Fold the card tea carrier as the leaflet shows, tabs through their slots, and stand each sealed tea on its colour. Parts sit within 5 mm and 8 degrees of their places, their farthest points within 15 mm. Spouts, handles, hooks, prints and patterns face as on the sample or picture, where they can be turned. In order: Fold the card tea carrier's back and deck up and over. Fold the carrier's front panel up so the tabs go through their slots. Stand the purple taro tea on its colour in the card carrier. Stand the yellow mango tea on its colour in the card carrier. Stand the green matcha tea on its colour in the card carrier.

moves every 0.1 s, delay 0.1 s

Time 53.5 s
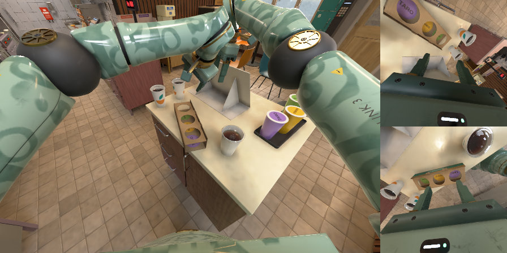C545 R529560383490599499524502403060e550519314 L504557371479581555434446553066e452518305

R516506499500502499540 L484508491494503499540
R526511497500504499533 L474514486489506500540
R534515494500506499500e549489496 L465519480485508500512
R543518493500507499500 L456523476482510499500
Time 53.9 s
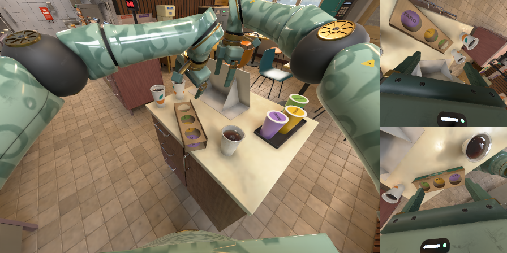C545 R535563383491600499521501402100e562516314 L498561368482586548437452561106e443519306

R550521493499508499500 L450526472480512498500
R552522493499508498500 L448526471479513497500
R553524493499508498500 L449526471480513496500
R554524493500508498500 L453524473482512496500
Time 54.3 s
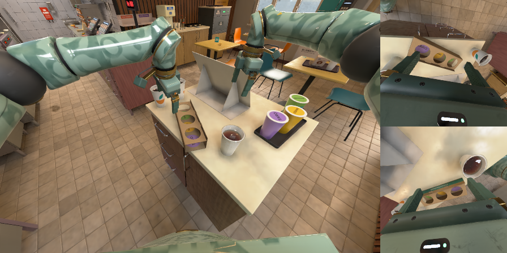C545 R556571380493600500510501400110e582515311 L477571357491596525448474581110e420524304

R554523492500509498500 L460520477484510496500
R554523492499509498500 L470515482488508497500
R554523493499508498500 L480510488492505498500
R553523493500508498500 L490505494496502499500
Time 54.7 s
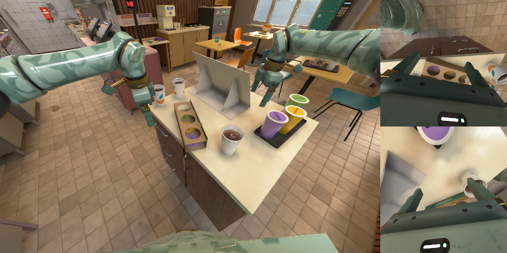C545 R579582378496600500497500400110e597520307 L460580347499600504461496592110e404530299

R552523493500508498500 L497501498498501499500
R547520494500507498500
R539517494500506498500
R528512496500505498500
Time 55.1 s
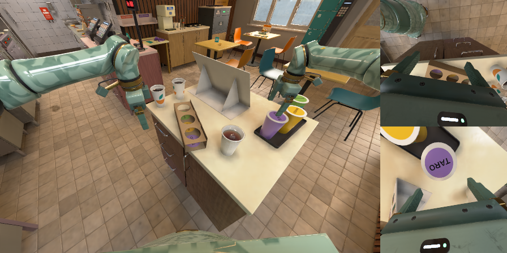C545 R601592375498600500485500401110e605525304 L458581346501600500463500593110e402531297

R518507497
R509503499500502499500
hold
hold
